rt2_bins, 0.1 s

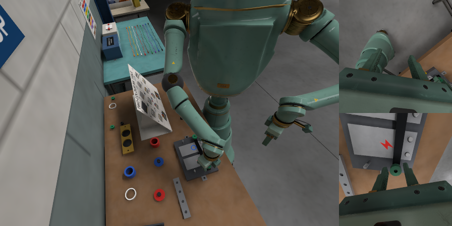R 485 -27 50, 0 0 -100, -76 65 0, 37. L 337 225 142, -1 0 -100, 84 -54 0, 66. Base. Camera 802 -66 806, -61 -23 -76, -24 97 -10

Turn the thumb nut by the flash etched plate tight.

0 127 128 128 128 128 129 255 128 128 128 128 128 128 103 128 128 128
